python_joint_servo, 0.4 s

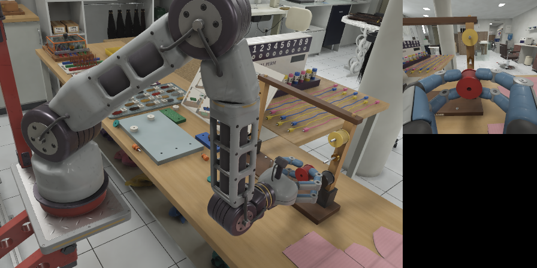R joints 56 44 130 -57 -86 95, 743 -334 177, 100 1 0, 1 -100 1, 21, tips 18 -20 128, 18 17 130, -18 19 130, -18 -21 131. Torso joints 440. Base. Camera 120 -678 648, 54 67 -51, 81 -59 8
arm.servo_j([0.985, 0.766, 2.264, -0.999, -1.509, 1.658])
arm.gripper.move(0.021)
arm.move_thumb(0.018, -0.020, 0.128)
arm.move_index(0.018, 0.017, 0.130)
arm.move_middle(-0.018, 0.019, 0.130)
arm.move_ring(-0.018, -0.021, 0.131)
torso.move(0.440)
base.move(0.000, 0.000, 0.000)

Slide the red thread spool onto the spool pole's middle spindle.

arm.servo_j([0.954, 0.757, 2.226, -0.987, -1.477, 1.698])
arm.gripper.move(0.006)
arm.move_index(0.018, 0.012, 0.128)
arm.move_middle(-0.018, 0.013, 0.127)
arm.move_ring(-0.018, -0.012, 0.127)
